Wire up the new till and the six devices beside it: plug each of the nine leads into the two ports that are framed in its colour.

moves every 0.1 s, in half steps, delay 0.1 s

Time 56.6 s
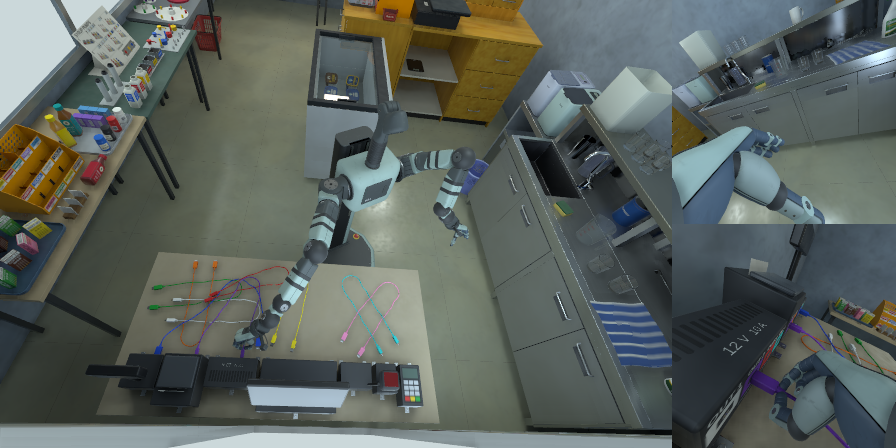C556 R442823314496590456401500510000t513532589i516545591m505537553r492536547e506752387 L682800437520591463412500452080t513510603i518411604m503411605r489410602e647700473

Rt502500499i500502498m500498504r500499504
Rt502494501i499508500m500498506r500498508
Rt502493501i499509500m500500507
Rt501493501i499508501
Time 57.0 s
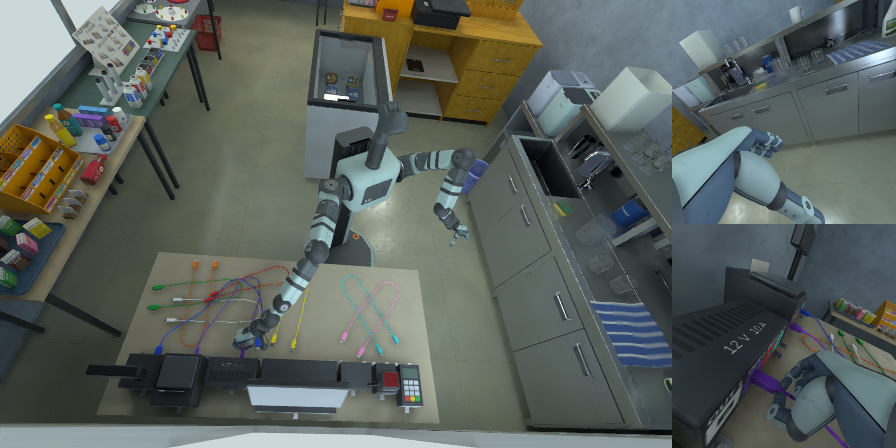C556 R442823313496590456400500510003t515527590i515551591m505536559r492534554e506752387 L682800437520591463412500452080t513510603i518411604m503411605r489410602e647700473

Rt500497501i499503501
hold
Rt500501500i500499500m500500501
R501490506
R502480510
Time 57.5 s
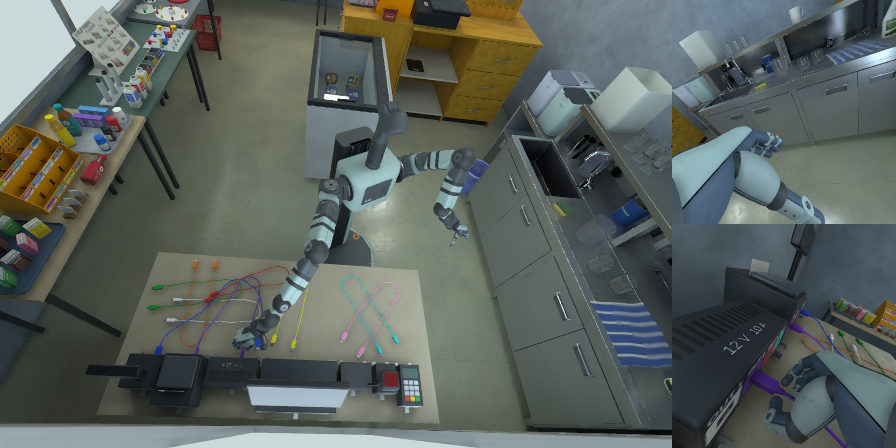C556 R442823313496590456400500510008t515525591i514554592m505537562r492534555e507751387 L682800437520591463412500452080t513510603i518411604m503411605r489410602e647700473

R504464520
R508452529t500498500i500502500
R520444539500502500500e544440503
R534444546500506500500
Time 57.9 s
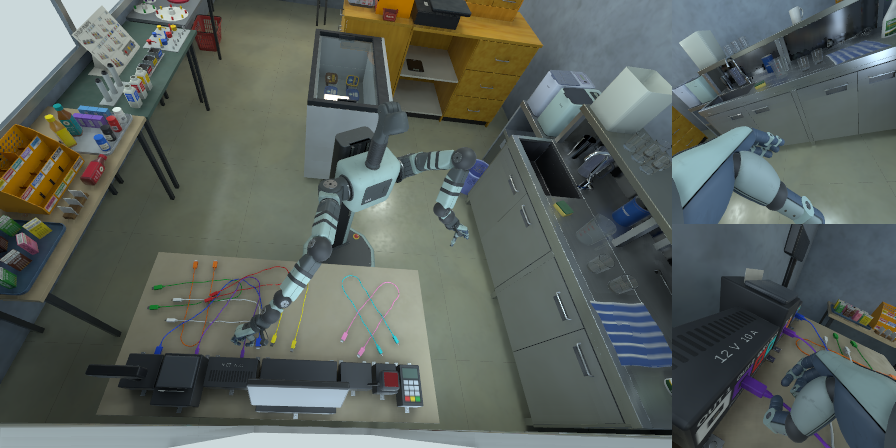C556 R443815318496590456401500510009t515524590i515555592m505537562r492534555e513739388 L682800437520591463412500452080t513510603i518411604m503411605r489410602e648700473

R556452544498510500500
R573466538498514500500t500499500
R583486534498514500500
R581504528498514500500
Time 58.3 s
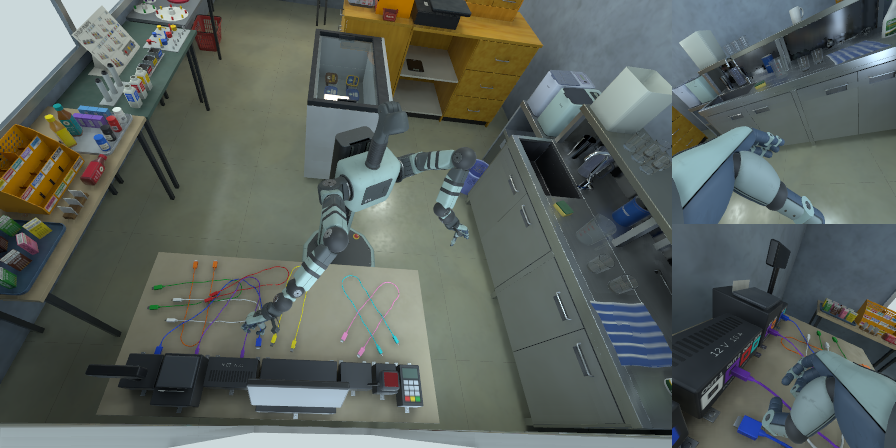C556 R456806327492589455402500518011t515523590i515556592m505537562r492534555e528728391 L682800437520591463412500452080t513510603i518411604m503411605r489410602e647700473

R568522525498512500500
R552538524
R535544521500502500500e530526498
R522542520e522528496
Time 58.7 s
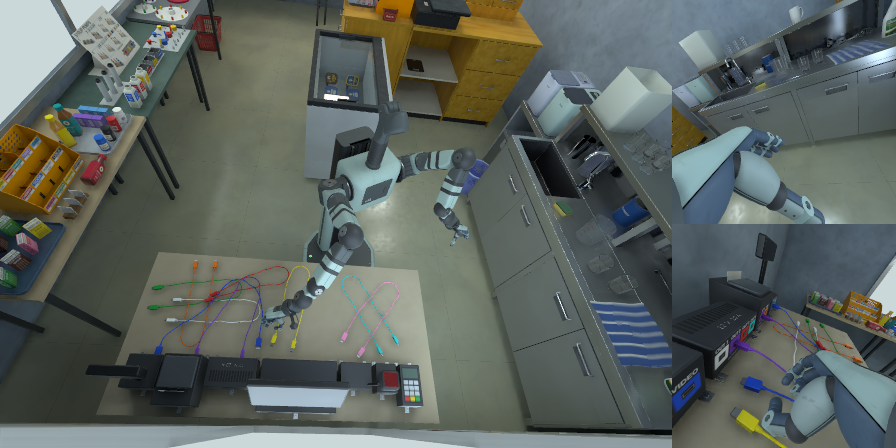C556 R469811331489588454403500524011t515523590i515556592m505537562r492534555e536728392 L682800437520591463412500452080t513510603i518411604m503411605r489410602e647700473

R513532514e511522496
R508518509
R505508505
hold
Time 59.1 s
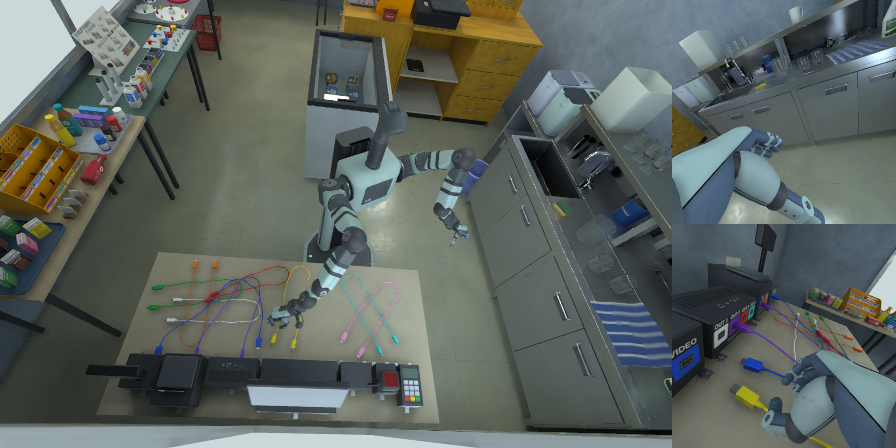C556 R472818334489588454403500525011t515523590i515556592m505537562r492534555e539732392 L682800437520591463412500452080t513510603i518411604m503411605r489410602e647700473

hold
hold
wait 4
R498506498i500501500
R495514495498500500500
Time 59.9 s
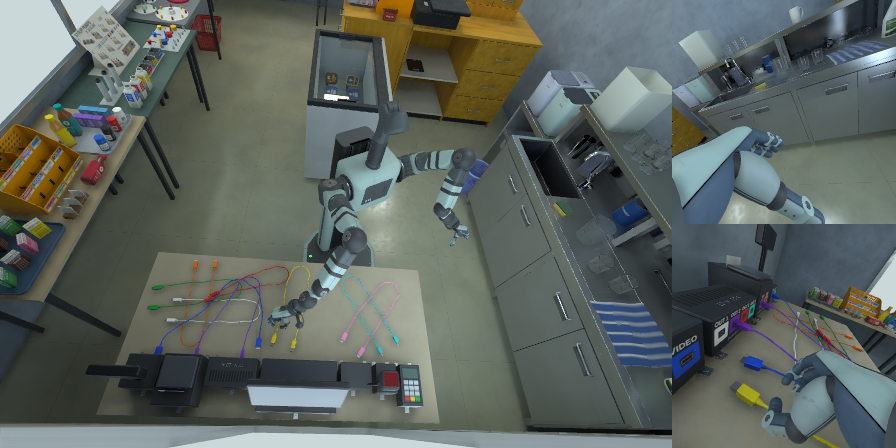C556 R472819334489588454403500525011t515523590i515556592m505537562r492534555e539733392 L682800437520591463412500452080t513510603i518411604m503411605r489410602e647700473

R492526489
R491534486496498501500
R492534489496498501500
R494528493
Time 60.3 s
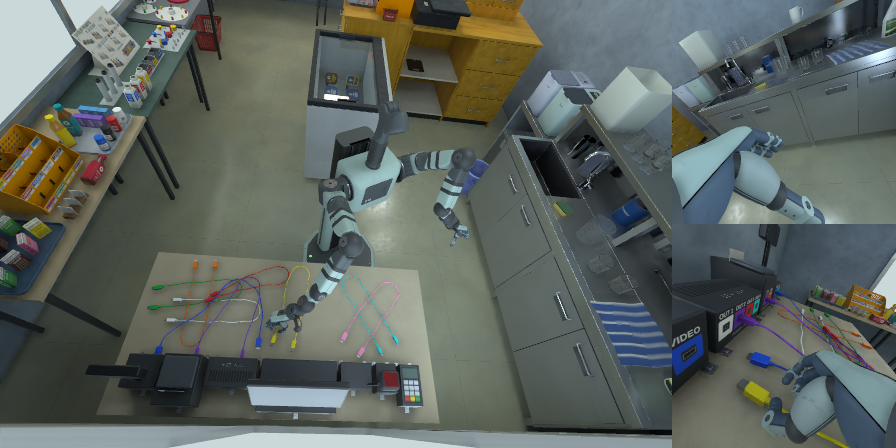C556 R471826331489587453403500524012t515523590i515557592m505537562r492534555e537738390 L682800437520591463412500452080t513510603i518411604m503411605r489410602e647700473

R497516496498500500500
R500508500
hold
hold
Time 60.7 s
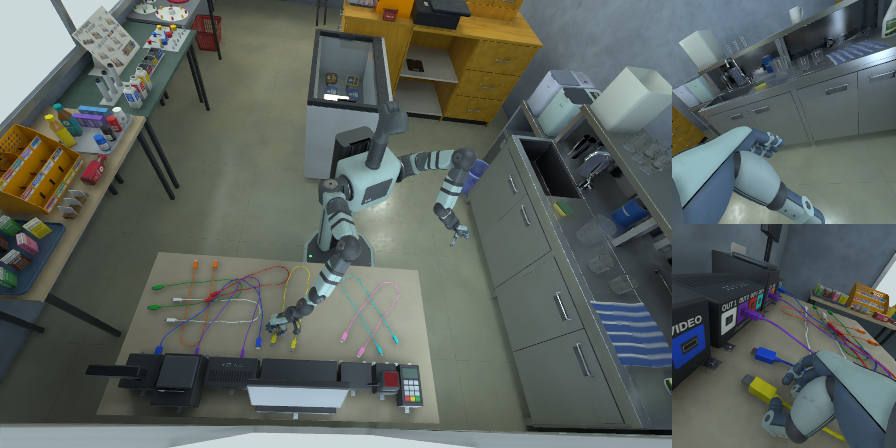C556 R470829330489587452403500524012t515523590i515557592m505537562r492534555e535743389 L682800437520591463412500452080t513510603i518411604m503411605r489410602e647700473

hold
R507504505
R514512507
R511514506
R503512504
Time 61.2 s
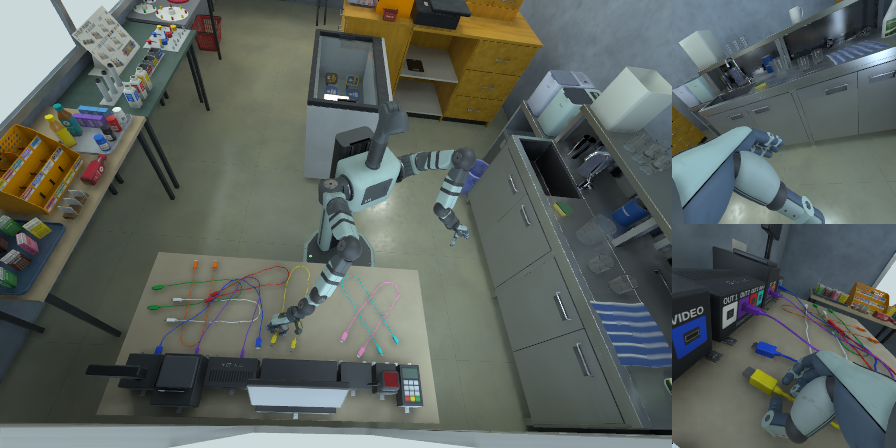C556 R472832331489587452403501524012t515523590i515557592m505537562r492534555e537744389 L682800437520591463412500452080t513510603i518411604m503411605r489410602e647700473

R498508502
R498504502
R500502502
hold
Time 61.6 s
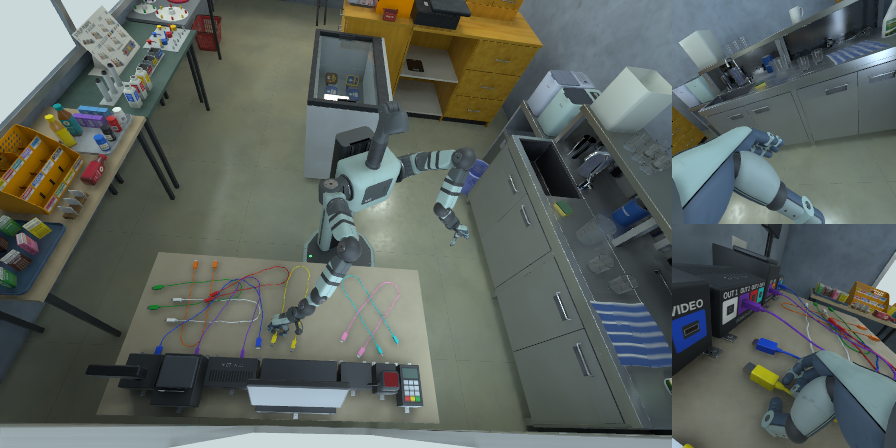C556 R472833331488587452403500524011t515523590i515556591m505537562r492534555e536745389 L682800437520591463412500452080t513510603i518411604m503411605r489410602e647700473

Rt499499500
Ri499501500
Rt500501500i500499500
Rt500504500i500496500
hold
Rt500504501i500496501
Ri501496501
Ri501496500
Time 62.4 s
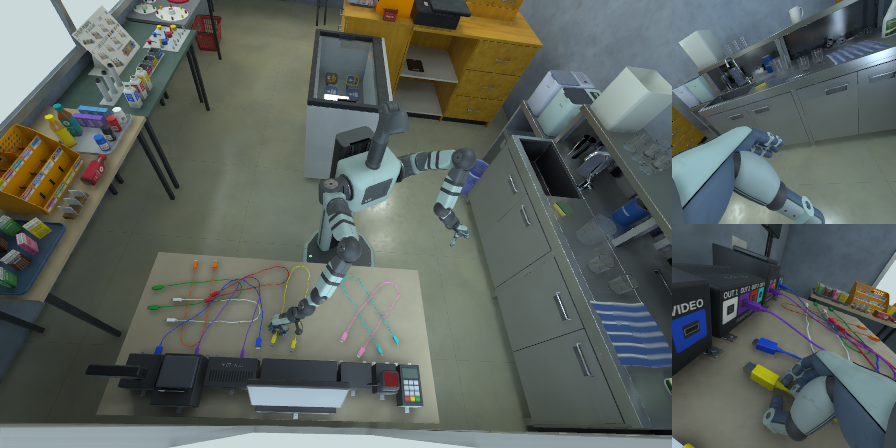C556 R472833331488587452403500524006t515526590i515552591m505537562r492534555e536745389 L682800437520591463412500452080t513510603i518411604m503411605r489410602e647700473

Rt500502500i501495500
Rt499502500i500495500
Rt499502500i500495500
Rt499503500i500495500
